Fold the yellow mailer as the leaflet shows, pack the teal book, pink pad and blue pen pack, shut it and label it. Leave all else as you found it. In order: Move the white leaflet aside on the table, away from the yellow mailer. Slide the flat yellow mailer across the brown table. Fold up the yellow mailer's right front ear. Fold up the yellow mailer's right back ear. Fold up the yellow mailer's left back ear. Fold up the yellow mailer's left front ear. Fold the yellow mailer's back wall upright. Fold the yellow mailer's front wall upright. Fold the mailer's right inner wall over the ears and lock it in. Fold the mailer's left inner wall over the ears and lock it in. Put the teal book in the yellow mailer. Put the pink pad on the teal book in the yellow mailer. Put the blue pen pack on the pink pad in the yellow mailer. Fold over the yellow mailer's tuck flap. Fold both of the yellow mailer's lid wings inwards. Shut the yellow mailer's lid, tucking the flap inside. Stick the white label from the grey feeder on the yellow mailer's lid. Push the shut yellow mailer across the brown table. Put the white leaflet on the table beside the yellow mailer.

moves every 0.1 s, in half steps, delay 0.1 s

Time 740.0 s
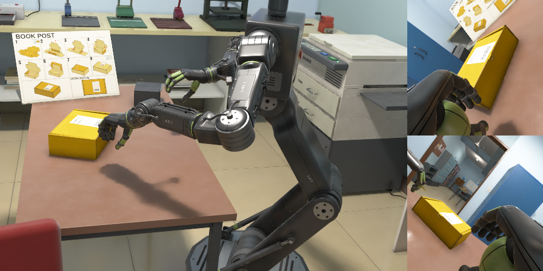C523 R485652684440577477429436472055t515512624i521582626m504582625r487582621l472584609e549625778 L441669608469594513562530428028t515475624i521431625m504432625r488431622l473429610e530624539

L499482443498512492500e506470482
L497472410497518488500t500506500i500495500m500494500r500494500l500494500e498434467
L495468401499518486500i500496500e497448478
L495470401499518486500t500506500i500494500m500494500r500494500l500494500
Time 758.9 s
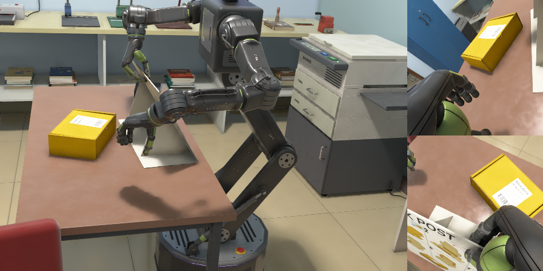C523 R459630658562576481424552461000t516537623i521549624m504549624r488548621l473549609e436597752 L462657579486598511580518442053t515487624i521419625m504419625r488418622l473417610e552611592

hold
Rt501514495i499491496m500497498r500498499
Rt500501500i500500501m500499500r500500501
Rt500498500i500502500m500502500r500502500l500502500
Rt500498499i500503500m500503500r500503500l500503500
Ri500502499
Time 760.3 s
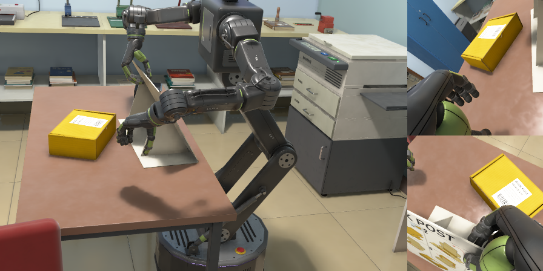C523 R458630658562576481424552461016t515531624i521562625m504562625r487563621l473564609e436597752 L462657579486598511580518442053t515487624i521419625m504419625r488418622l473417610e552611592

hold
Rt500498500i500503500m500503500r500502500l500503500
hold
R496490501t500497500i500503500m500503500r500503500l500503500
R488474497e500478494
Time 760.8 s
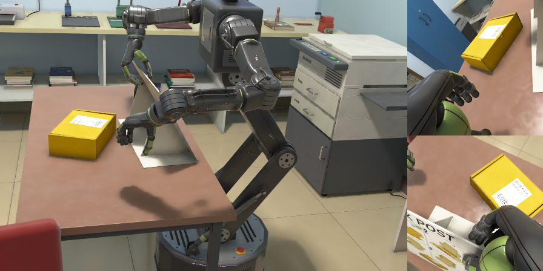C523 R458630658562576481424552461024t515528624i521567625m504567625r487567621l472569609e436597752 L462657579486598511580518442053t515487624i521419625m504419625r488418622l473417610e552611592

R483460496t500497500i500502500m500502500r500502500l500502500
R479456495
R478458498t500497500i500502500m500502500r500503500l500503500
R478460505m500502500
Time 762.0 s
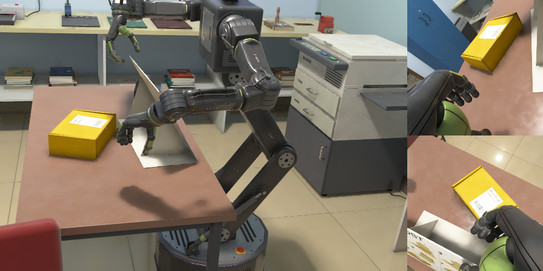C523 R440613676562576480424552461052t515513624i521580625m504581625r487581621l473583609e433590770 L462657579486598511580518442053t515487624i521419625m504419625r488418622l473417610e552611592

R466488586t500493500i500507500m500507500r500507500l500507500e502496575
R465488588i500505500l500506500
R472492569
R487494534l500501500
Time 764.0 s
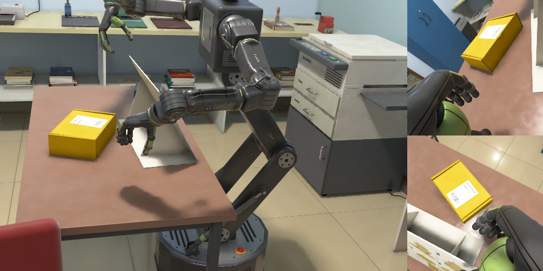C523 R431610696562576481424552461068t515505624i521588625m504588625r487589621l473590609e434590786 L462657579486598511580518442053t515487624i521419625m504419625r488418622l473417610e552611592

done
